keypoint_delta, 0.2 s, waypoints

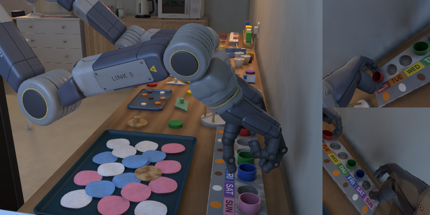R 153 301 523, 0 100 0, 99 0 13, 44, tips 15 17 125, 24 76 125, 7 76 125, -10 40 66, -21 39 60. L 208 345 783, 1 100 0, -98 1 22, 31, tips 15 -24 124, 24 -68 126, 6 -70 125, -10 -42 56, -22 -41 51. Base. Camera 384, 0 35 94, 100 1 0

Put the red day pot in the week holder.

R500500500496499499505500501t500500500i500500500m500500500r500500500l501501500 L500488500495500501505500499t500503500i500497500m500497500r500501500l500500500 B500500500
